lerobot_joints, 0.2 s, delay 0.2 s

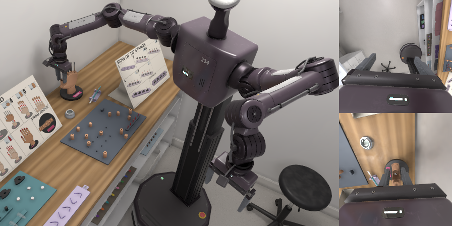R joints 58 80 -87 51 -63 14 -132, 335 -692 982, 0 0 -100, 27 -96 0, 30. L joints -21 137 18 92 -77 43 114, 473 410 1325, 0 0 -100, 0 -100 0, 110. Torso joints 920. Base. Camera 1032 569 2064, -60 -44 -66, -69 71 15
{"right_j1.pos": 57.7, "right_j2.pos": 80.1, "right_j3.pos": -87.0, "right_j4.pos": 50.7, "right_j5.pos": -63.5, "right_j6.pos": 13.5, "right_j7.pos": -132.2, "right_grip.pos": 28, "left_j1.pos": -21.3, "left_j2.pos": 137.4, "left_j3.pos": 18.3, "left_j4.pos": 91.7, "left_j5.pos": -76.7, "left_j6.pos": 42.9, "left_j7.pos": 113.9, "left_grip.pos": 100, "t1.pos": 920.1, "forward.pos": 0.0, "left.pos": 0.0, "turn_left.pos": 0.0}

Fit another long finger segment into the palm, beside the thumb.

{"right_j1.pos": 60.6, "right_j2.pos": 83.4, "right_j3.pos": -85.3, "right_j4.pos": 54.4, "right_j5.pos": -67.5, "right_j6.pos": 11.2, "right_j7.pos": -132.7, "right_grip.pos": 28, "left_j1.pos": -21.2, "left_j2.pos": 137.3, "left_j3.pos": 18.3, "left_j4.pos": 91.7, "left_j5.pos": -76.7, "left_j6.pos": 42.9, "left_j7.pos": 113.9, "left_grip.pos": 100, "t1.pos": 920.1, "forward.pos": 0.0, "left.pos": 0.0, "turn_left.pos": 0.0}
